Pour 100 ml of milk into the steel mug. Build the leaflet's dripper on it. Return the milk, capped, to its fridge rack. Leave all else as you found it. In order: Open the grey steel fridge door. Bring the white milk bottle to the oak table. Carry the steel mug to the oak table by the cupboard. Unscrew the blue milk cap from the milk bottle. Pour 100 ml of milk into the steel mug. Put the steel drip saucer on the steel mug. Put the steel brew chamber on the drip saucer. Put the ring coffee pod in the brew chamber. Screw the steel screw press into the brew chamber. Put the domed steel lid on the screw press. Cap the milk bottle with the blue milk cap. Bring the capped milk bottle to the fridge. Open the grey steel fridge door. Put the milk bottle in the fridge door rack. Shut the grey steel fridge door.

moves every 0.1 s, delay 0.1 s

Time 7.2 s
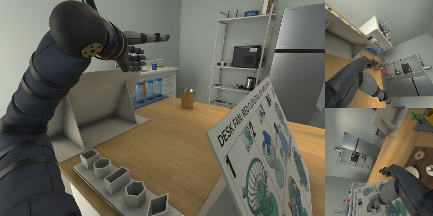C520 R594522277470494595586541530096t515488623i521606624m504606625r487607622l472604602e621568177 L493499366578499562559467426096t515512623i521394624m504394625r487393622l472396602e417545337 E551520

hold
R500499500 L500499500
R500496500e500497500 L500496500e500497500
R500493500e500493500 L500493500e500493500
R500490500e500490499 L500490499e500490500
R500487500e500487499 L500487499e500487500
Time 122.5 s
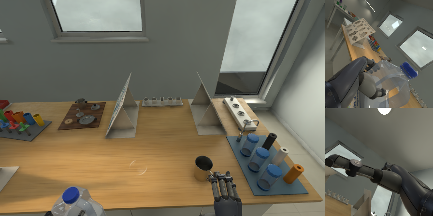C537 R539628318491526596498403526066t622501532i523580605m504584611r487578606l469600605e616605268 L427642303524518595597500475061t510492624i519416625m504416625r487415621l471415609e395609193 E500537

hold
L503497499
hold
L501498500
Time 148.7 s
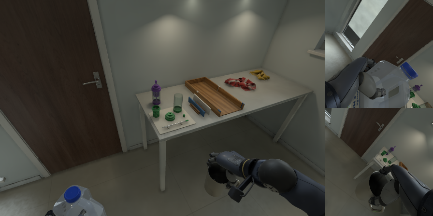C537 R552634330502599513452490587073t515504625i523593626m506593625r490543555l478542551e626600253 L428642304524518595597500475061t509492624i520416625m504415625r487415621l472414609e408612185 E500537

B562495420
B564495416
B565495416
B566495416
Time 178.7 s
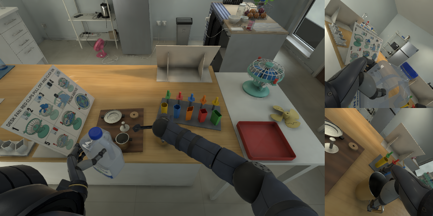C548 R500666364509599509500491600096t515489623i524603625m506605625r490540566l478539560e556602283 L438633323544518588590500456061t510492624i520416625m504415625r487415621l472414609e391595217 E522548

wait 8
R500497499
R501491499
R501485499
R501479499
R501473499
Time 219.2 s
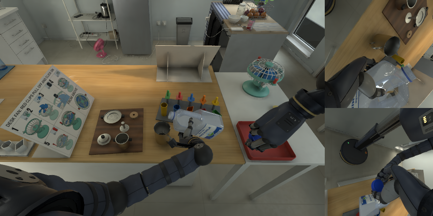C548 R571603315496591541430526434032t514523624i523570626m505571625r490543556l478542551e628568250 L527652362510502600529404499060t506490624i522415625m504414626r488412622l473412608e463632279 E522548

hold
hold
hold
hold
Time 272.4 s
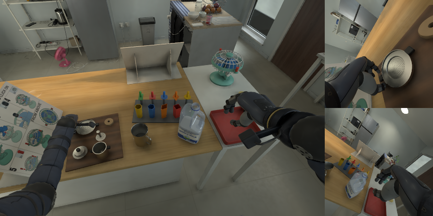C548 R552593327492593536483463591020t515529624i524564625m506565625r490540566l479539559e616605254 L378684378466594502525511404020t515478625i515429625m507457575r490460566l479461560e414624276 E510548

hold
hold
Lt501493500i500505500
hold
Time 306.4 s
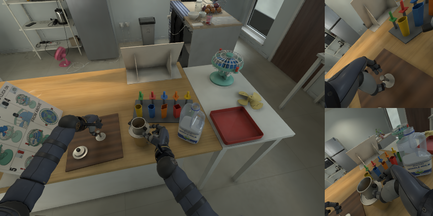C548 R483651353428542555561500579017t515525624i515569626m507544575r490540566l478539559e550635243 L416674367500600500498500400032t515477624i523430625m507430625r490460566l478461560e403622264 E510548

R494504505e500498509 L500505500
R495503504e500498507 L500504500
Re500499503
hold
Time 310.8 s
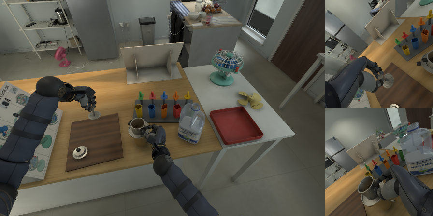C548 R481653355428542555561500579001t515535624i517558626m507545563r489542556l478541551e550634246 L428627366500600500494500400007t515465624i524440626m506444625r490458556l478458551e398614277 E510548

L556499493500506500500
L556500494500506499500
L555500494500506499500
L555500493500506500500
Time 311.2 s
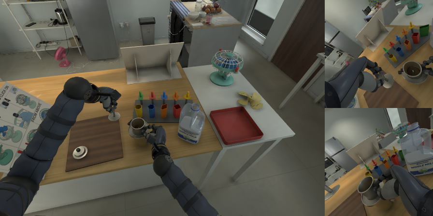C548 R481653355428542555561500579001t515535624i517558626m507545563r489542556l478541551e550634246 L452626363500600500485500401007t515465624i524440626m506444625r490458556l478458551e408617283 E510548

L549504494500506500500
L535513496
L520517497500502499500
L508511498
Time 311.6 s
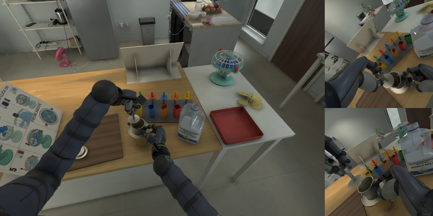C548 R481653355428542555561500579001t515535624i517558626m507545563r489542556l478541551e549634246 L470630361500600500479500402007t515465624i524440626m506444625r490458556l478458551e416620285 E510548

hold
L499499500500500500500
Li497517493m500509496r500499500
L500502500501500500500
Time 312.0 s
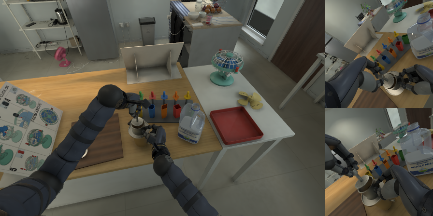C548 R481653355428542555561500579001t515535624i517558626m507545563r489542556l478541551e550634246 L471632361500600500478500402007t515465624i524440626m506444625r490458556l478458551e417621285 E510548

L498508500505500498500
L497514499506500497500
L498516499504500498500
L500516500
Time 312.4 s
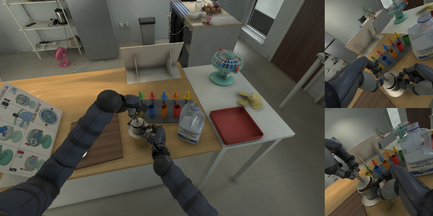C548 R481653355428542555561500579001t515535624i517558626m507545563r489542556l478541551e550634246 L470636361503600506478506403007t515465624i525441626m506444625r490457556l478458551e415623280 E510548

L501516500
L501514500
L500512500
L500510499t504478491
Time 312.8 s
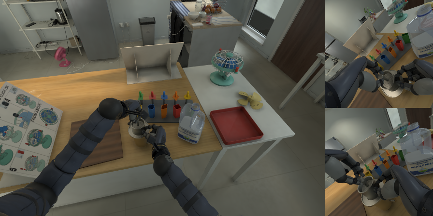C548 R481653355428542555561500579001t515535624i517558626m507545563r489542556l478541551e550634246 L470642361503600506478507403007t515465624i525441626m506444625r490457556l478458551e415624277 E510548

L500507499
L500506500
L500506500t505477491i495517492
L500505500
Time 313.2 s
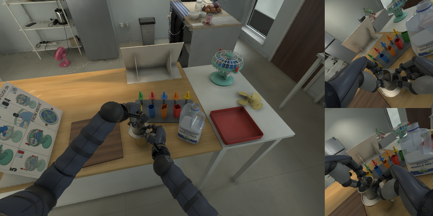C548 R481653355428542555561500579001t515535624i517558626m507545563r489542556l478541551e550634246 L471645361503600506478507403007t515465624i525441626m506444625r490457556l478458551e415625276 E510548

hold
Rt505524490r500501500
hold
hold
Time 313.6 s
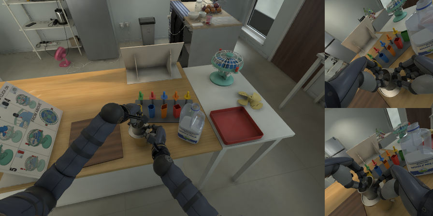C548 R481653355428542555561500579001t516535624i517558626m507545563r490543556l478542551e550634246 L471646361503600506478507403007t516465624i524440625m506445625r490457556l478458551e415625275 E510548

L500500500500521501500
L500500500501542503500
L499500500502550503500t502477491m500506496e467471519
L499500500501551502500
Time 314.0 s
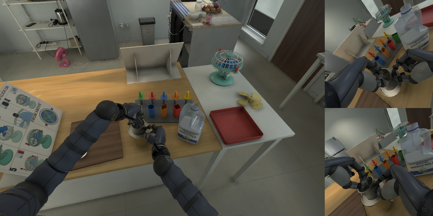C548 R481653355428542555561500579001t516535624i517558626m507545563r490543556l478542551e550634246 L470646361502600506443506418007t519465624i523440625m506446624r490457556l478458551e404617281 E510548

L500500499501552502500t499478491m500505497e489476526
L501500499501552502500
L501500499501552503500
L500500499501551503500
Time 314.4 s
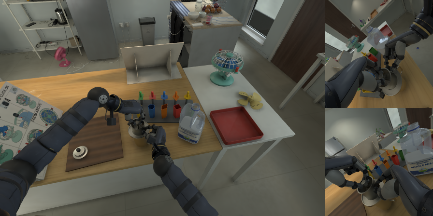C548 R481653355428542555561500579001t515535624i517557625m507545563r490543556l478542551e550634246 L471646361502600506402504480007t519465624i523439625m506446624r490457556l478458551e404608293 E510548

L499501500501551503500t498478491m500505498
R501500501500500500500 L500501500501551503500
L500500500501551503500
L500500499501551503500
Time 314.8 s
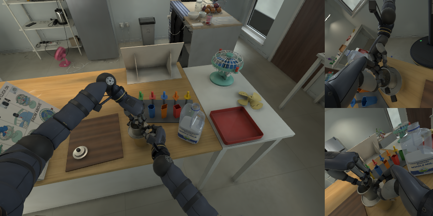C548 R480653355428542555560500580001t515535624i517557625m507545563r490543556l478542551e550634246 L471646361503600506415499553007t518465624i523440625m506446624r490457556l478458551e416600308 E510548

L500500499502552503500e531477528
L499500500502548504500t497478491e525471526
L498500500501530503500t496484495i498515495m500501500
Lt496482493i498516494m500502499
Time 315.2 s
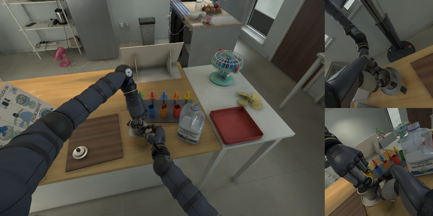C548 R480653355428542555560500580001t515535624i517557625m507545563r490543556l478542551e549634246 L471646361503600506470495595008t518466624i523440625m506445624r490457556l478458551e426591318 E510548

Lt497479492i497517493m500503498
Lt500476490m500506497
L500500500500500500500t502477491
Lt503477491
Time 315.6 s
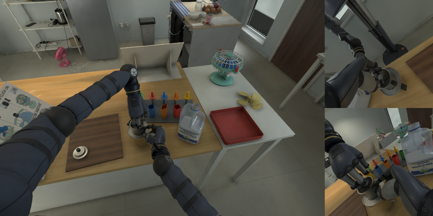C548 R480653355428542555560500580001t515535624i517557625m507545563r490543556l478542551e550634246 L471646361503600506474495596008t513466624i524442625m506444624r490457556l478458551e427591318 E510548

hold
hold
hold
Rt506525490i504476489 Lt502485495i497511496m500505498
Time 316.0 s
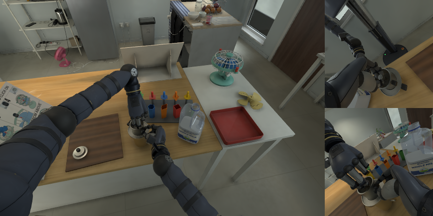C548 R480653355428542555560500580001t515535624i517557625m507545563r490543556l478542551e550634246 L471646361503600505474496597008t513466624i524442625m506444624r490457556l478458551e427591318 E510548

L499500501501498500500t501496499i499503499m500501499e496497501
Lt500501500i500499500m500499500e495495501
L499500501501495500500t500502500i500498500m500497500
L499500500500476499500t500503500i500497500m500496500
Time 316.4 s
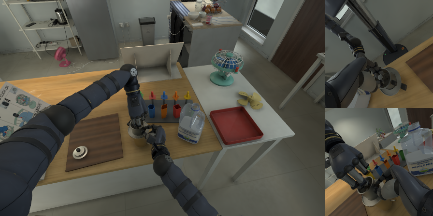C548 R480653355428542555560500580001t516535624i516557625m507545563r490543556l478542551e550634246 L471646361503600506473495596011t513467624i524440625m506442624r490457556l478458551e426589318 E510548

L500501499499456498500t501504500i500495500m500494500r500501501l500500501e466512482
L499500499499446497500t502504500i500496500m500494500r500502503l500501504
L499499500499444496500t502502500m501495500r500503504l500501503
L500499500499443495500r500501506l501502505
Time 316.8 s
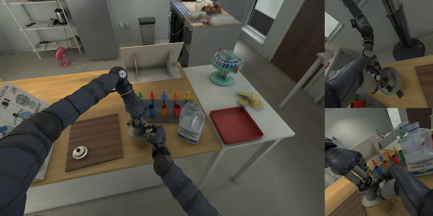C548 R481653355428542555561500580001t516535624i516557625m507545563r490543556l478542551e550634246 L470646361501600506422498563021t514472624i524435625m506435625r490459558l478459553e410595309 E510548

L501499500499443495500m500500501l501500503
L502499500499444496500r500500502l500499503e467511463
L501498500500446496500r500500502l500500502e475513465
L501498500500448496500t501502501m500501500r500500502e484517467
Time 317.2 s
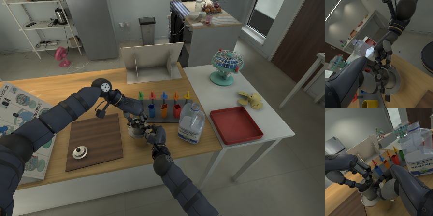C548 R481653355428542555561500580001t516535624i516557625m507545563r490543556l478542551e550634246 L470647361501600505401502487021t514470624i524435625m506434626r490459563l478459557e397600294 E510548

L501498500500450495500r500500502
L501498500500450495500t501503501r500500502l501500501e502521476
L502498500500450496500l501500501
L502498500500448496500t501503501
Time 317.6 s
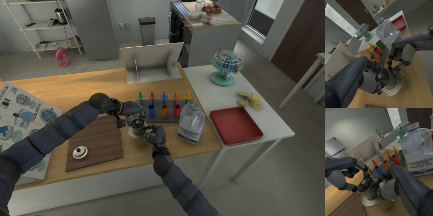C548 R481653355428542555561500580001t516535624i516557625m507545563r490543556l478542551e550634246 L470647361502600505435505424020t515470624i524435625m506435626r490460566l479460559e398609284 E510548

L501497501500445496500l500501501
L501497500500444496500t501503500
L501497501500444497500
L501498501500443497500
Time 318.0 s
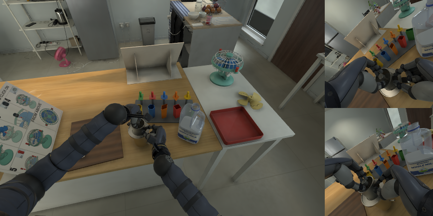C548 R481653355428542555561500580001t516535624i516557625m507545563r490543556l478542551e550634246 L470647361503600505508505400022t516472625i524435625m506435625r490460566l479461560e417623281 E510548

L501498501499443497500t500501500
L501498500500454497500t499498500e549506510
L500499500501475499500
L498499500
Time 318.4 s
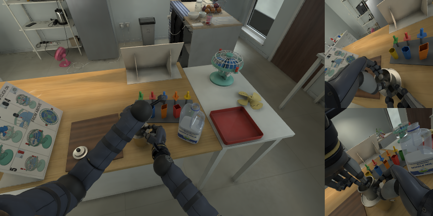C548 R481653355428542555561500580001t516535624i516557625m507545563r490543556l478542551e549634246 L471647361503600506571502429023t515473625i524435625m506435625r490460566l478461560e435626284 E510548

Lm500499500
hold
Lt500494500i500504500m500504500
hold
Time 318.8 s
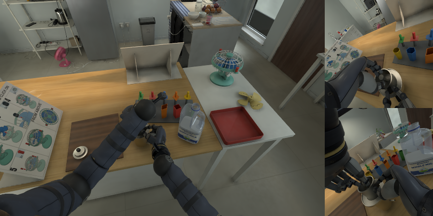C548 R481653355428542555561500580001t516535624i516557625m507545563r490543556l478542551e550634246 L471646361503600506573503431021t515472625i524435625m506436625r490460566l478461560e436626285 E510548

Rt504525490 Lt500494500i500505500m500505500
L500500500500501500500t500500499i500505500m500505500
Li500505500m500505500
Li499500500m500505500
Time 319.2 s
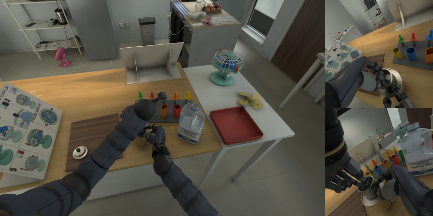C548 R481653355428542555561500579001t516535624i516557625m507545563r490543556l478542551e550634246 L470646361502600506572503431013t515469625i524440626m506442625r490460566l478461560e436626284 E510548

L500500500500501500500t500499500m500505500
Lt500499500m500505500
Lt501492498i499506498m500502498r500500499l500500499
Lt502484495i499510497m499504496r500500497l501500497
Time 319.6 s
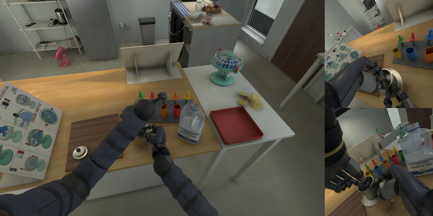C548 R481653355428542555561500579001t516535624i516557625m507545563r490543556l478542551e550634246 L470646361502600506572503430011t515470624i523440626m506448625r490460566l478461560e435626284 E510548

L500500500500511500500t502484495i499510497m499504497
L500500501501532502500t501491498i499507498m500501500r500500497l501499497
L499500500501548503500t501491498i498509498r500500497l501499497
L499500499501555503500t501489497i498510497m501500500e439483493
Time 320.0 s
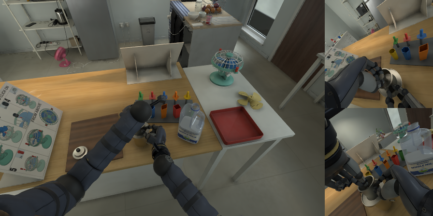C548 R481653355428542555561500579001t517534624i516557625m507545563r490543556l478542551e550634246 L470646362502600506547504412006t516467624i524440626m506451623r490460562l479461556e423625282 E510548

Rt503525490 L500500499501556503500t501487496i498512496m500502499r500500497l500500498
L501501499501556503500t501486495i498513495m500503498l500500498
L502500499501555502500t501484494i497515494m499503498r500499497l500500498
L501500498501553502500t502483494i497516494m499503499l500499498
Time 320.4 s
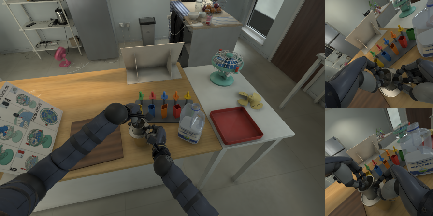C548 R481653355428542555561500579001t515535624i516557625m507545563r490543556l478542551e550634246 L471646362501600506469506405003t515465623i524440626m506453621r490460559l479460553e402613283 E510548

L500501498501551502500m500502499r500499498
R499499501 L500501498501550501500t504484494r500499498l500499499e481462524
L500501499501549502500l500499499e489461530
L499501500500547502500t505482494i497518494m500503499r499499499
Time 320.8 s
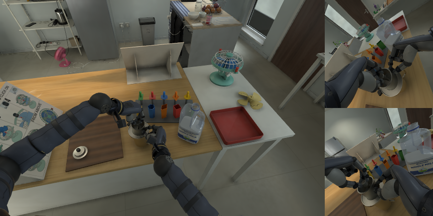C548 R481653355428542555561500580001t514535624i516557625m507545563r490543556l478542551e550634246 L471646362502600507413505452002t514464623i524440626m506454621r490458557l478459552e393598293 E510548

L499501500500548502500
L500501499501551503500
L500502498501553504500
L499502499501554504500e539489534
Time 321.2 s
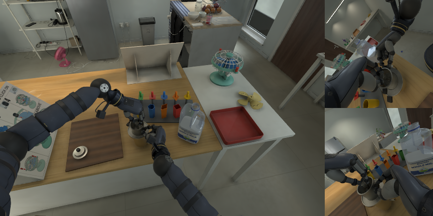C548 R480653355428542555560500580001t514535624i516557625m507545563r490543556l478542551e550634246 L471646362503600507402501522002t514464624i525440627m506455621r490458556l478458551e404595305 E510548

L499502499501555504500
L498502500501556504500e542481531
L498502500502555505500t505481493i495518493m499502499r500499500
L497501501501541504500
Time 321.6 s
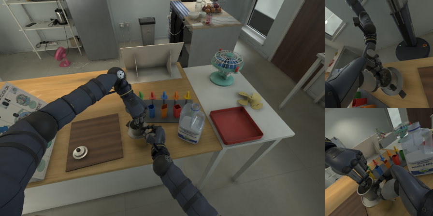C548 R480653355427542555560500580001t515534624i516557625m507545563r490543556l478542551e550634246 L471646361504600506449497586002t514465624i525441626m506455621r490458556l478458551e421588318 E510548

L497501501500519503500
hold
L496501501501500501500
hold
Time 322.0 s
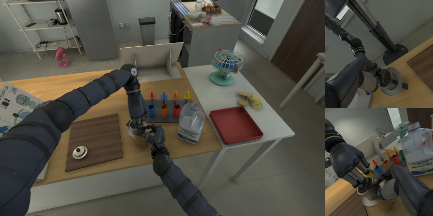C548 R480653355428542555560500580001t515534624i516557625m507545563r490543556l478542551e550634246 L471646361504600505474496596002t514465624i522440627m505456621r490457556l478458551e425587319 E510548

L500500500500500500500
hold
hold
hold
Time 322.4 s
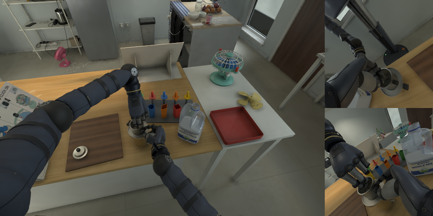C548 R480653355428542555560500580001t514534624i516557625m507545563r490543556l478542551e550634246 L471646361504600504474497597002t514465624i522440627m505456621r490457556l478458551e425587319 E510548

hold
L500500500500500500500
hold
hold
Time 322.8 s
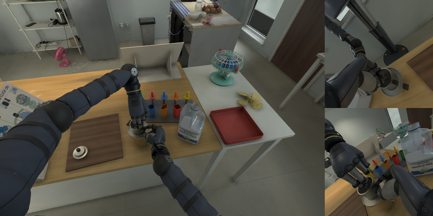C548 R480653355428542555560500580001t514535624i516557625m507545563r490543556l478542551e550634246 L472646361505600504475497597002t514465624i522440627m505456621r490457556l478458551e426587320 E510548

hold
Rt506525489 Lt505482494
Lt503491497i500509497
Lt500500499i500499500m500499500
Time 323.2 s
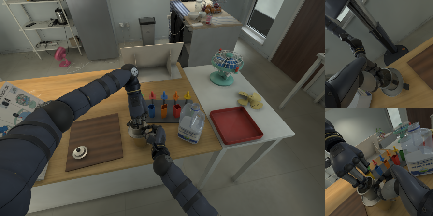C548 R480653355428542555560500580001t514535624i516557625m507545563r490543556l478542551e550634246 L472646361505600504475497597002t514465624i522440626m505456621r490457556l478458551e426587319 E510548

Lt500501500i499498500m500498500
Lt500502500i499497500m500496500
Lt500503500i499497500m500495501
Lt501508500i500493499m500483503r500501502l500501502
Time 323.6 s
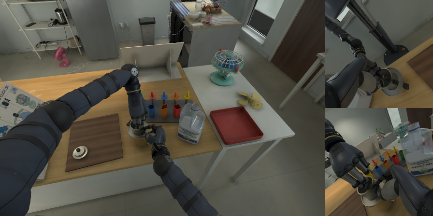C548 R480653355428542555560500580001t515535624i516557625m507545563r490543556l478542551e550634246 L472646361505600504475497597007t514468624i522437627m505454620r490457556l478458551e426587319 E510548

Lt501505500i501495499m501478504r501503504l501502503
Li502498499m501477504r500502506l501502505
Lm501489502r500501503l500501503
Li501502500m500500501r500500502l500500502
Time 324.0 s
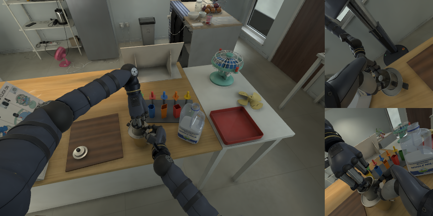C548 R481653355428542555561500579001t515535624i516557625m507545563r490543556l478542551e550634246 L472646361504600504475497597026t514473624i523432626m506431624r490460561l479461555e426587319 E510548

L498501501499499502500m500504501r500500502l500500502
L495503502497499505500i500501500r500501503
L496503502497499505500r500500502
Lr500500502l501500502
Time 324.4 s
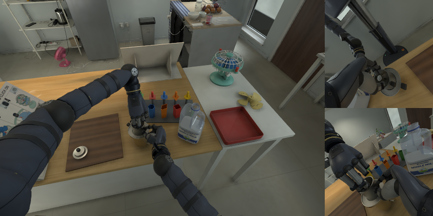C548 R481653355428542555561500579001t515535624i516557625m507545563r490543556l478542551e550634246 L470647361500600502474499596024t515473624i523434625m506433625r490460564l478461558e428586320 E510548

hold
Lt501500501
Lr500500501
hold
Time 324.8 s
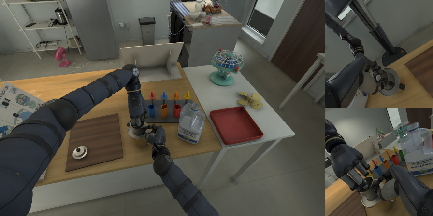C548 R481653355428542555561500579001t515535624i516557625m507545563r490543556l478542551e550634246 L470647361499600501473499596023t515472624i523434625m506433625r490460566l479461559e429586320 E510548

Lm500501500
L501500499i501500500
L503500499499500499500
L504500499499486499500t500499500
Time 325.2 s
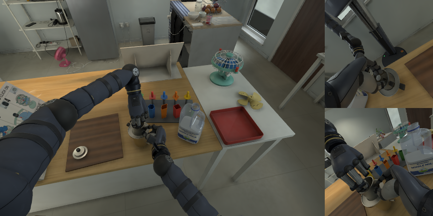C548 R481653355428542555561500579001t515535624i516557625m507545563r490543556l478542551e550634246 L470647361499600501473499596023t515472625i524435625m506434625r490460566l479461559e429586320 E510548

L503500500500464499500
L500500500500449499500
L498499500500445499500i499500500e451512474
L498499499500445499500
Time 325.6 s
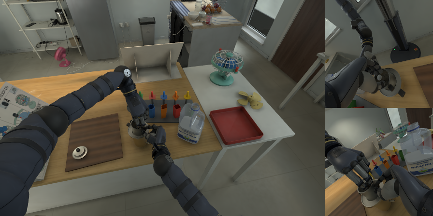C548 R481653355428542555561500580001t515535624i516557625m507545563r490543556l478542551e550634246 L471647361500600500427500569022t515471625i524435625m506434625r490460566l479461559e414591313 E510548

L500499499500444500500t500501500
L501499500500446500500
L501499500501449499500
L501500499501451499500
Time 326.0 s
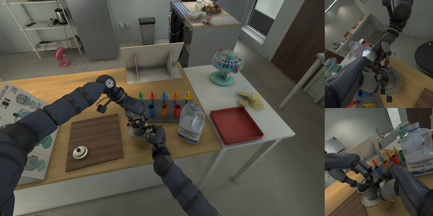C548 R481653355428542555561500580001t515535624i516557625m507545563r490543556l478542551e550634246 L471647361499600499400499496022t515472625i523435625m506434625r490460566l479461559e398594300 E510548

L501500499501452499500e486516473
L502499499501452499500e502535470
L502500500501450499500e516544471
L500500501500448500500
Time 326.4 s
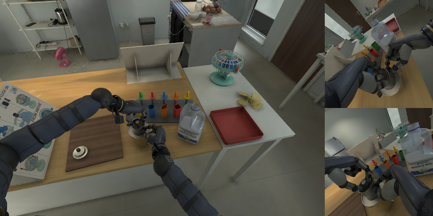C548 R481653355428542555561500580001t515535624i516557625m507545563r490543556l478542551e550634246 L471647361500600500427500432022t515472625i523435625m506434625r490460566l479461559e397605289 E510548

L500500501500446501500e531534487
L500499500501444501500
L501499500501444501500
L501499500500444501500
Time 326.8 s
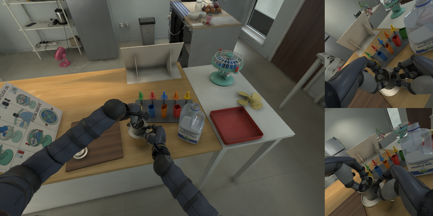C548 R481653355428542555561500579001t516535624i516557625m507545563r490543556l478542551e550634246 L471647361501600500498500400022t515472625i523435625m506434625r490460566l479461559e413619285 E510548

L501500500500444501500e557516511
L501500500500447501500
L501499500500465502500
L501499499499486502500
